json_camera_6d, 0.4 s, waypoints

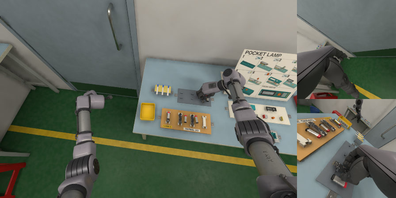R 366 -14 889, 0 42 91, -100 -9 4, 26, tips 15 26 124, 22 68 125, 5 68 125, -11 40 66, -27 37 59. L -356 13 886, -20 44 88, 60 76 -24, 96, tips 15 12 123, 26 -105 124, 5 -106 125, -16 -106 122, -40 -102 103. Base. Camera 1644, 0 -42 -91
{"right": {"position": [0.366, -0.014, 0.889], "rotation": [-0.098, 0.904, -0.416, -0.995, -0.091, 0.036], "gripper": 0.026, "thumb": [0.015, 0.026, 0.124], "index": [0.022, 0.068, 0.125], "middle": [0.005, 0.068, 0.125], "ring": [-0.011, 0.040, 0.066], "little": [-0.027, 0.037, 0.059]}, "left": {"position": [-0.356, 0.013, 0.886], "rotation": [0.775, -0.478, 0.413, 0.600, 0.763, -0.242], "gripper": 0.096, "thumb": [0.015, 0.012, 0.123], "index": [0.026, -0.105, 0.124], "middle": [0.005, -0.106, 0.125], "ring": [-0.016, -0.106, 0.122], "little": [-0.040, -0.102, 0.103]}, "base": [0.000, 0.000, 0.000]}

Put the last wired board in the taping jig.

{"right": {"position": [0.366, -0.014, 0.890], "rotation": [-0.107, 0.905, -0.411, -0.994, -0.095, 0.049], "gripper": 0.023, "thumb": [0.015, 0.030, 0.124], "index": [0.022, 0.065, 0.125], "middle": [0.005, 0.065, 0.125], "ring": [-0.011, 0.040, 0.066], "little": [-0.027, 0.037, 0.060]}, "left": {"position": [-0.356, 0.012, 0.885], "rotation": [0.775, -0.478, 0.413, 0.600, 0.763, -0.242], "gripper": 0.096, "thumb": [0.015, 0.012, 0.123], "index": [0.026, -0.105, 0.124], "middle": [0.005, -0.106, 0.125], "ring": [-0.016, -0.106, 0.122], "little": [-0.040, -0.102, 0.103]}, "base": [0.000, 0.000, 0.000]}
